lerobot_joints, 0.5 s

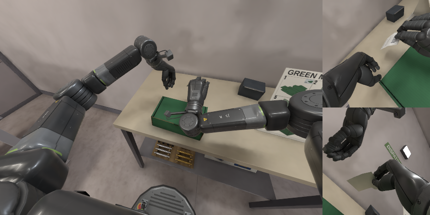R joints 94 17 -117 110 -19 -106 97, 559 -45 1064, 91 -25 -34, 39 17 91, 0, tips 16 42 123, 22 53 124, 5 52 125, -12 46 121, -27 50 109. L joints 81 30 -61 81 77 -78 21, 569 92 1029, -19 -13 -97, -86 50 10, 15, tips 15 -32 124, 21 -62 125, 4 -62 125, -12 -62 121, -28 -64 109. Torso joints 293. Base. Head 13 45. Camera 92 19 1383, 66 16 -73, 23 -97 -1
{"right_j1.pos": 93.7, "right_j2.pos": 17.3, "right_j3.pos": -116.6, "right_j4.pos": 110.5, "right_j5.pos": -19.0, "right_j6.pos": -105.9, "right_j7.pos": 96.8, "right_grip.pos": 0, "right_thumb_x.pos": 15.5, "right_thumb_y.pos": 42.0, "right_thumb_z.pos": 123.3, "right_index_x.pos": 21.8, "right_index_y.pos": 52.6, "right_index_z.pos": 124.5, "right_middle_x.pos": 4.7, "right_middle_y.pos": 51.6, "right_middle_z.pos": 125.3, "right_ring_x.pos": -12.3, "right_ring_y.pos": 45.8, "right_ring_z.pos": 120.6, "right_little_x.pos": -27.1, "right_little_y.pos": 50.3, "right_little_z.pos": 109.4, "left_j1.pos": 81.2, "left_j2.pos": 30.4, "left_j3.pos": -61.5, "left_j4.pos": 81.4, "left_j5.pos": 77.3, "left_j6.pos": -77.7, "left_j7.pos": 20.9, "left_grip.pos": 15, "left_thumb_x.pos": 14.9, "left_thumb_y.pos": -32.3, "left_thumb_z.pos": 124.0, "left_index_x.pos": 21.2, "left_index_y.pos": -61.9, "left_index_z.pos": 125.1, "left_middle_x.pos": 4.0, "left_middle_y.pos": -61.8, "left_middle_z.pos": 125.5, "left_ring_x.pos": -12.4, "left_ring_y.pos": -62.5, "left_ring_z.pos": 121.1, "left_little_x.pos": -27.9, "left_little_y.pos": -64.3, "left_little_z.pos": 109.2, "t1.pos": 292.8, "forward.pos": 0.0, "left.pos": 0.0, "turn_left.pos": 0.0, "pan.pos": 13.1, "tilt.pos": 44.8}

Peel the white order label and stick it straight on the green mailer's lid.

{"right_j1.pos": 93.8, "right_j2.pos": 16.8, "right_j3.pos": -116.5, "right_j4.pos": 110.7, "right_j5.pos": -18.9, "right_j6.pos": -106.5, "right_j7.pos": 96.4, "right_grip.pos": 0, "right_thumb_x.pos": 16.5, "right_thumb_y.pos": 56.0, "right_thumb_z.pos": 118.0, "right_index_x.pos": 20.5, "right_index_y.pos": 42.7, "right_index_z.pos": 120.0, "right_middle_x.pos": 4.7, "right_middle_y.pos": 45.4, "right_middle_z.pos": 121.7, "right_ring_x.pos": -12.3, "right_ring_y.pos": 46.6, "right_ring_z.pos": 120.6, "right_little_x.pos": -27.1, "right_little_y.pos": 50.3, "right_little_z.pos": 109.4, "left_j1.pos": 81.0, "left_j2.pos": 31.2, "left_j3.pos": -61.2, "left_j4.pos": 82.5, "left_j5.pos": 77.5, "left_j6.pos": -77.7, "left_j7.pos": 21.1, "left_grip.pos": 15, "left_thumb_x.pos": 14.9, "left_thumb_y.pos": -32.0, "left_thumb_z.pos": 124.0, "left_index_x.pos": 21.2, "left_index_y.pos": -62.0, "left_index_z.pos": 125.2, "left_middle_x.pos": 4.0, "left_middle_y.pos": -61.1, "left_middle_z.pos": 125.2, "left_ring_x.pos": -12.4, "left_ring_y.pos": -62.4, "left_ring_z.pos": 121.1, "left_little_x.pos": -27.9, "left_little_y.pos": -64.3, "left_little_z.pos": 109.2, "t1.pos": 292.8, "forward.pos": -21.4, "left.pos": 36.8, "turn_left.pos": -3.1, "pan.pos": 13.1, "tilt.pos": 44.8}
